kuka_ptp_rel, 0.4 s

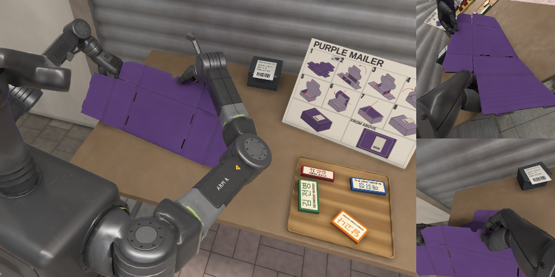R joints 81 12 -65 62 72 -60 73, 646 71 943, -18 74 -65, 93 -9 -36, 0, tips 17 44 122, 20 56 124, 5 54 123, -12 51 120, -28 56 109. L joints 72 34 -37 42 81 -93 -79, 607 339 852, -1 5 -100, -21 98 5, 0, tips 15 -43 122, 22 -54 126, 4 -49 125, -12 -51 122, -27 -53 110. Torso joints 238. Base. Camera -127 -415 1651, 61 30 -74, 45 -89 1

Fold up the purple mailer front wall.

R: PTP_REL {A1 0.51, A2 -2.76, A3 0.16, A4 -6.33, A5 1.74, A6 -0.57, A7 -3.21}
R: SET_index({index_x 0.1, index_y 0.0, index_z 1.1})
R: SET_middle({middle_x -0.1, middle_y 1.5, middle_z 0.8})
L: PTP_REL {A1 -8.13, A2 13.28, A3 6.41, A4 15.78, A5 2.78, A6 1.30, A7 14.76}
L: SET_thumb({thumb_x 5.4, thumb_y -32.8, thumb_z -17.7})
L: SET_index({index_x -2.2, index_y 19.2, index_z -9.3})
L: SET_middle({middle_x 1.0, middle_y 9.1, middle_z -4.5})
SET_torso({t1 0.8})
